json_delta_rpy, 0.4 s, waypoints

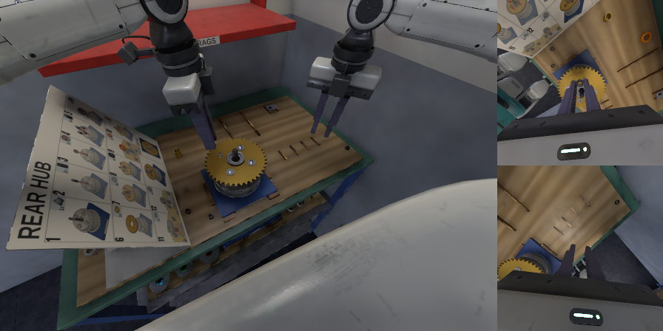R 409 -364 173, 0 0 -100, -76 -65 0, 24. L 465 -74 196, -5 -9 -99, 93 -37 -1, 18. Base. Head -24 52. Camera 139 -31 500, 57 -25 -79, -40 -92 0

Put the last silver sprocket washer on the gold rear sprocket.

{"right": {"position": {"x": -0.1, "y": 0.2, "z": 0.3}, "rotation": {"roll": 0.1, "pitch": 0.0, "yaw": 0.0}}, "left": {"position": {"x": 4.8, "y": -17.9, "z": -38.5}, "rotation": {"roll": -0.2, "pitch": -0.4, "yaw": -0.6}, "grip": 0.00}, "base": {"forward": -0.1, "left": 0.0, "turn_left": 0.0}, "head": {"pan": 0.1, "tilt": 0.0}}
